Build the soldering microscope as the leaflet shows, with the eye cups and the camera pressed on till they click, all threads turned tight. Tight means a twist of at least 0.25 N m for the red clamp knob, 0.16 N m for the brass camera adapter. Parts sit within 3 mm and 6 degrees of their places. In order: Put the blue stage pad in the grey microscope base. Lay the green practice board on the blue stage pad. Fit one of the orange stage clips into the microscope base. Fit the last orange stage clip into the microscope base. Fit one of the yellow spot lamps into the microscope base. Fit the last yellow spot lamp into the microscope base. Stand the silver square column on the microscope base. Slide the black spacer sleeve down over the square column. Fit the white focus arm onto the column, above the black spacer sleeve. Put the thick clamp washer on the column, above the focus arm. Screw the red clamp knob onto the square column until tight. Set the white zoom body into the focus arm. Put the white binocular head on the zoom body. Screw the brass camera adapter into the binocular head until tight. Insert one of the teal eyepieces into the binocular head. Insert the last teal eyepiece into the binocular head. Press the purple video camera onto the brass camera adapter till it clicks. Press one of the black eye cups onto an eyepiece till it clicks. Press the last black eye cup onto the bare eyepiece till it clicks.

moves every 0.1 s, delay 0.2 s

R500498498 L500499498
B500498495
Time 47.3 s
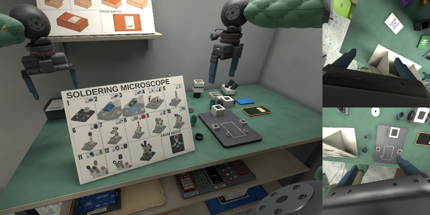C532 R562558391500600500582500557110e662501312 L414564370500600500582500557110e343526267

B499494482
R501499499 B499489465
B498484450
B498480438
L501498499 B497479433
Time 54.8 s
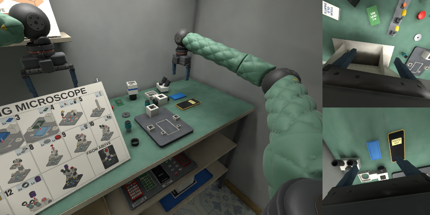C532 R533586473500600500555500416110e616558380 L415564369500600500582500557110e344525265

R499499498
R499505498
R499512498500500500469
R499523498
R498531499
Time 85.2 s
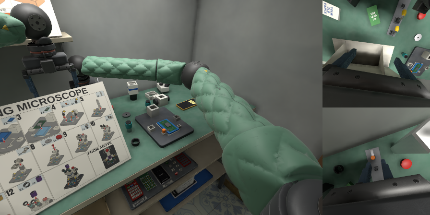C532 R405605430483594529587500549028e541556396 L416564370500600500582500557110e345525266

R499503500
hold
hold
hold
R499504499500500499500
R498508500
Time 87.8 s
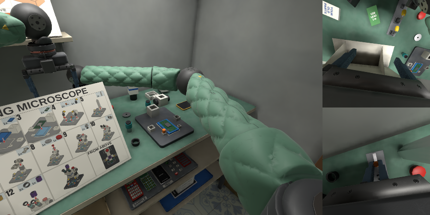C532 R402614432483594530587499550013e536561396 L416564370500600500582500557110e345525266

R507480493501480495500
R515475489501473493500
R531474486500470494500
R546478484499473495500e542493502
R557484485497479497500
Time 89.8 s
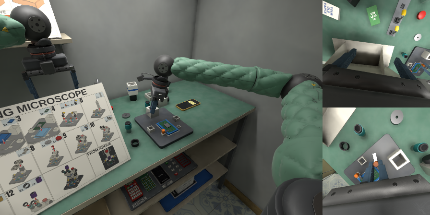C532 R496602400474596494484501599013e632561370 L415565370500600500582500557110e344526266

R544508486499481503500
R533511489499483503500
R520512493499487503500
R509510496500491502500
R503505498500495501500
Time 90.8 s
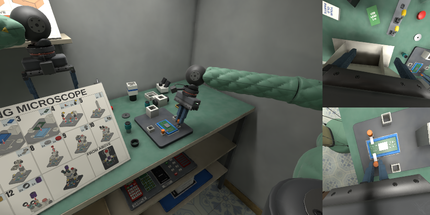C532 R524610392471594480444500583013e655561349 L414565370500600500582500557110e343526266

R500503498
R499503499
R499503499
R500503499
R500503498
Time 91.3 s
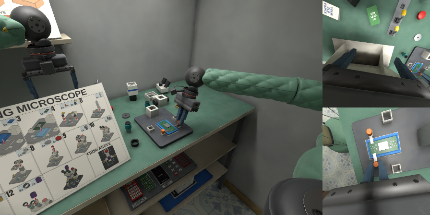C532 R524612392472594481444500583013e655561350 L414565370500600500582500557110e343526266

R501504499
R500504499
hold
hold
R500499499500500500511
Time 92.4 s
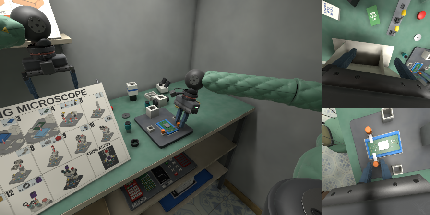C532 R524614392472594481444500583024e655562350 L414565370500600500582500557110e343526266

R496477502504492500500 L503471491
R485475502506485499506 L506466485
R467475502507481499500e467498535 L509467476e503494501
R452477501507480499500 L512471467e499485489
R441479501508479499500 L516479458e496483483
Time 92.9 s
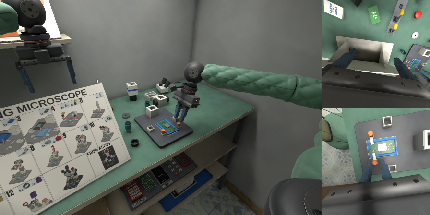C532 R522606393474595482435496576024e652561353 L416554367500600500582500557110e344521265

R439482501507479499500 L520484452e494487482
R438485503507478499500 L522490449e493495484
R438489505506478498500 L521492452e494496486
R437492506506477498500 L517497459e494499489
R437496506506475498500 L514503468e495502493
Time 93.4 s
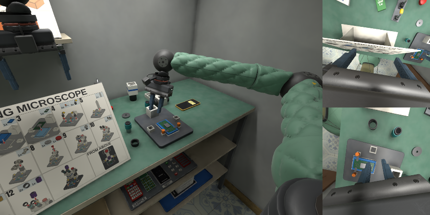C532 R494596395483597486411490544030e625559376 L425544346500600500582500557110e341514254

R438499502506473498500 L508507480
R436501496507471498500 L505508489
R438502488506471497500e429497519 L501505496
R440504482505470497500 L501502498e500505504
R443503486504474497500e431500511
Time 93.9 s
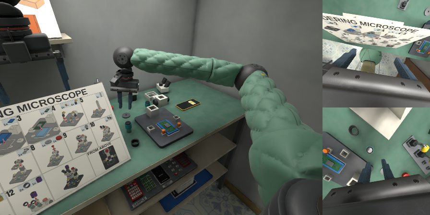C532 R460595397493599491400492497030e589557392 L431546332500600500582500557110e339513249

R444501492503479498500e433502507 L501497498
R453505500502485498500
R462502506502490498500
R474500507501494499500
R484501505501497500500
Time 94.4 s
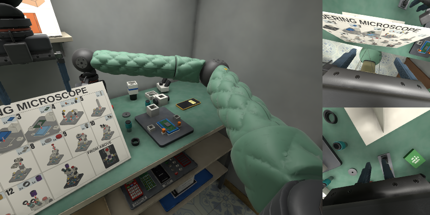C532 R431596393501600495411499455030e556553397 L432546332500600500582500557110e340512250

R493500502
hold
hold
hold
hold
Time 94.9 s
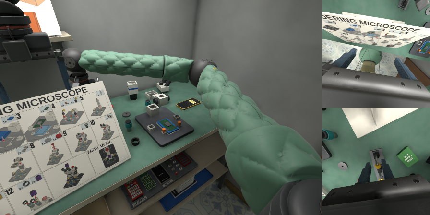C532 R423597395503600496413500450030e548553397 L432545332500600500582500557110e340512249

hold
R501499500 L500498498
L500497497
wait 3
R500506497
R500514496
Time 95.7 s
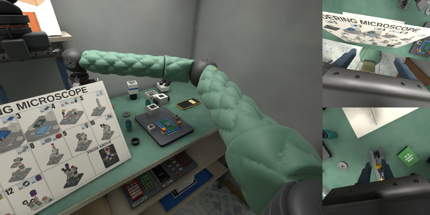C532 R423597396502600496413500450030e548553397 L432545331500600500582500557110e340512249

R500522497
R500525498
R501525497
R501520497
R501513498e496507500
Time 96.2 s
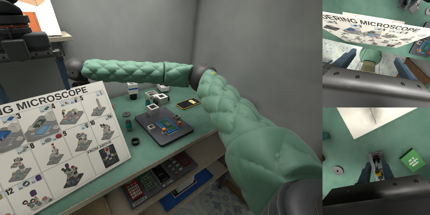C532 R423606395503600496413500450030e548558397 L432545331500600500582500557110e340512249

R500508499
R500503499
hold
hold
R500498499500500500479
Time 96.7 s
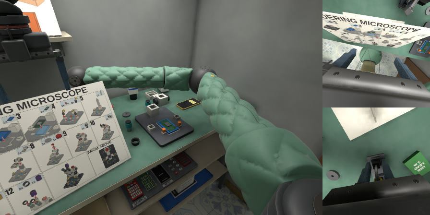C532 R424613394502600496413500450030e549561397 L432545331500600500582500557110e340512249

hold
hold
hold
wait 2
R500492499
R500486499
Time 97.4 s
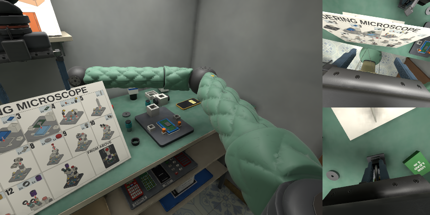C532 R424613394502600496413500450017e549561397 L432545331500600500582500557110e340512249

R500483499
R501483499
R507481502500501500500
R516481507500504500500
R530486514500512500500e523497500 L501499499
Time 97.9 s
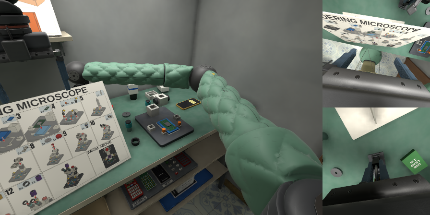C532 R424608394502600496413500450017e549559397 L432545331500600500582500557110e340512249

R542492519501522500500e536498499
R550495522501530500500e544499497
R552497521501534499500 Le499506503
R551496515501533499500e544502494
R551495508501533499500
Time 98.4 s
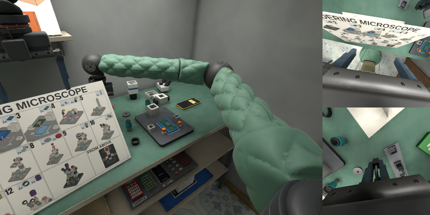C532 R441601403501600497403500478017e566555396 L432544331500600500582500557110e340512249

R549499497501532499500
R548496489501532499500
R548497478501533499500
R547497471501534500500e544500485
R545497467501534500500
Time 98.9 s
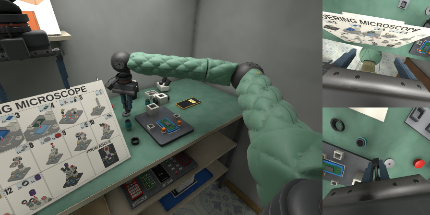C532 R467600405500600498407501537017e592556391 L432544331500600500582500557110e339512249

R540497467500530500500
R532503471499521500500
R524505479499512500500
R514508487
R506509493500501499500
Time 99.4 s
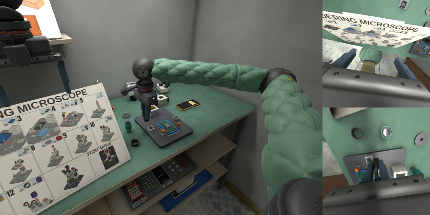C532 R489603390499600500440500580017e614558382 L431547332500600500582500557110e338514249

R501505497
hold
hold
R500499498
R500501498
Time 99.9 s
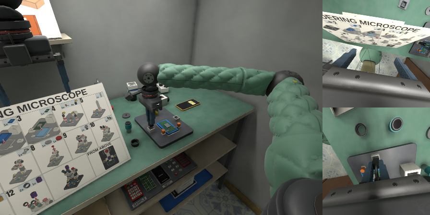C532 R493607387500600499443501582017e618560380 L431547332500600500582500557110e338514249

R500503498501501500500
R499503499
R499503499
R500504499
R500504498
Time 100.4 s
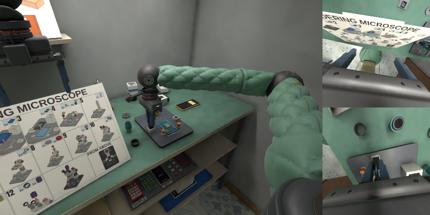C532 R493608387500600500444500583017e618560380 L431547332500600500582500557110e338514249

R500503498
R500503499
R500504499
R500504499
R500504499
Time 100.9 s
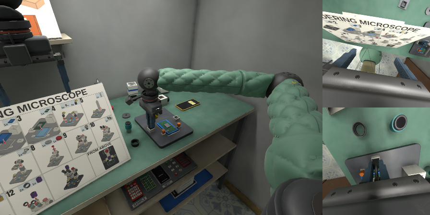C532 R493611387500600500444500583017e618561380 L431547332500600500582500557110e338514249

R500503499
hold
hold
R500498499
hold
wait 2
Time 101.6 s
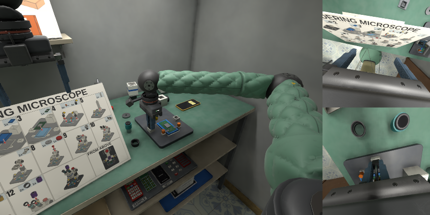C532 R493613387500600500444500583017e619562380 L431547332500600500582500557110e338514249

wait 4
R500498499500500500511
hold
hold
hold
R499497498 L498499499
R499491498 L490499502
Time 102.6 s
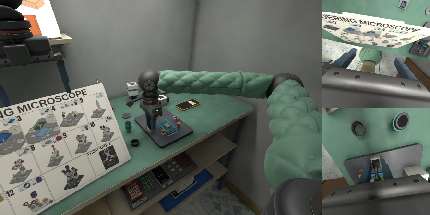C532 R493613387500600500444500583028e619562380 L431547332500600500582500557110e338514249

R500482499 L480499506500499500460
R500471499 L468500512500499500460
R499465498501501499500 L458502517501498500460e491513492
R494468499501506499500 L452505520501496500460e491513491
R486476501500513500503 L451509521500493500479e493514495
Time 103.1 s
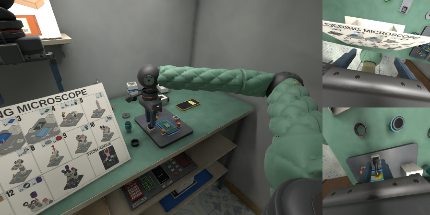C532 R493607387500600500444500583028e618561380 L423547335500600499582500557100e336516247

R471486505499520500500 L454518522500488500500e494516498
R456495509499525499500 L459525520500484500500
R447506513499528499500 L467531514501482501500
R444513515500530499500e443501521 L475532508501480501500
R445517513500531500500 L483530504501480500500e496515500
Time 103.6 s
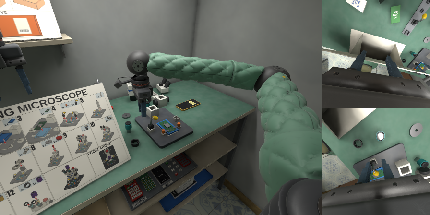C532 R481596389501600499468501595031e606557386 L399555346501600499571500570057e332523242

R444516510500532500500e441506516 L486528503501480500500e496512500
R442512507500532500500 L487527502500481500500
R441510505501532499500 L486533502500480500500
R440502506501533499500 L484534504500480500500
R442497506500533499500 L483536506501481500500
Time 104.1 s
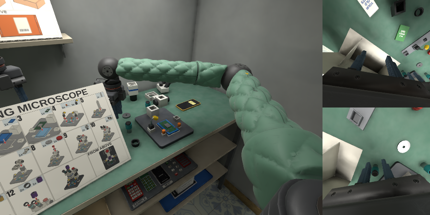C532 R452605396502600497524502597031e577558395 L390572350500600500542500591057e329529239

R446494509500531499500e440497502 L481541510501483500500e498520506
R452493514501527499500 L477543516500485500500
R464494519501523499500 L473538525500487500500
R475497521501519500500 L471530533500490501500
R487498517501514500500 L472517540501494501500
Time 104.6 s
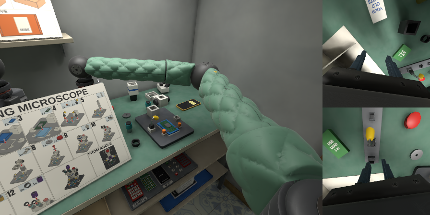C532 R423604401503600496573500569031e548556397 L380593355501600500510500600057e328538240

R493498511501509500500 L473508543501497501500e514509534
L478503538501498500500e515505533
R500498501500501501500 L481501532e515506532
L486500521e511507523
L491500513501500501500e508508517
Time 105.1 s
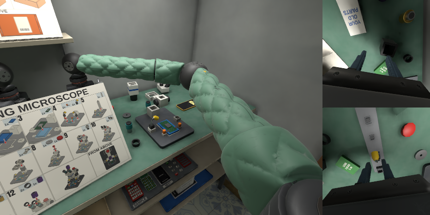C532 R415604408503600496586499551031e539556396 L366603373500600500499500600057e333543252

L496499505
hold
L501497500500500500500
hold
hold
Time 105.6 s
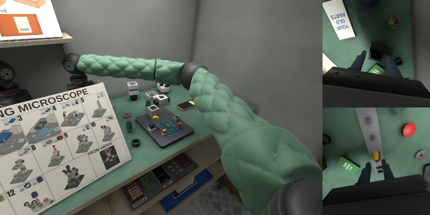C532 R415604408503600496586500550031e540556396 L361604382500600500498500600057e335544257

hold
R501500499
R502506499
R502514499
R502520499e495513500
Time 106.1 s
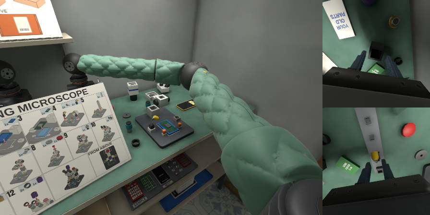C532 R415604409503600496586500551031e540556396 L361604382500600500497500600057e335544257

R502520499e495512500 L500499499
R501515498e494508500
R501511498e495511499
R500503499e493506500
Re493504499
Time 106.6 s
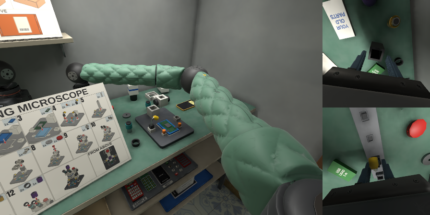C532 R416614408503600496586500551031e541560396 L361604382500600500497500600057e335545257

hold
R501497499500500500479
R501498499
hold
hold
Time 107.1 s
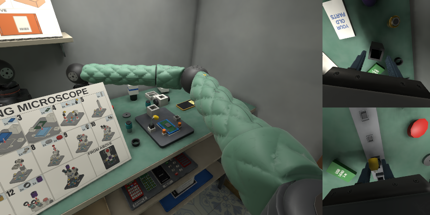C532 R416614408503600496586500551031e541560396 L361603382500600500497500600057e335544257

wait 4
R500493499
R500487499
R500482499
R502481499
R509480499
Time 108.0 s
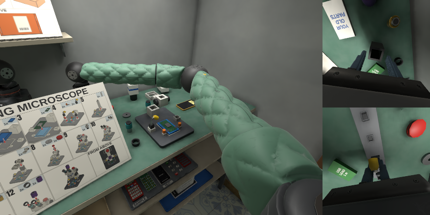C532 R416612408503600496586500551017e541559396 L361604382500600500497500600057e335544257

R520480499500498500500
R535485499500492501500
R548490498500485501500
R558493499500478501500e550502500
R560494499500472501500e552501497 Le504503509
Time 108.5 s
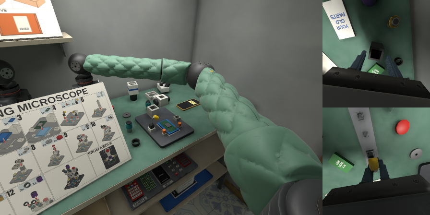C532 R424603408502600497584500555017e549556397 L361604382500600500497500600057e335544257

R562495498500469501500e555502494
R562497498500469501500e553508492
R560493499500471500500e550504490
R562492498500470500500e552500487
R562495497500470500500
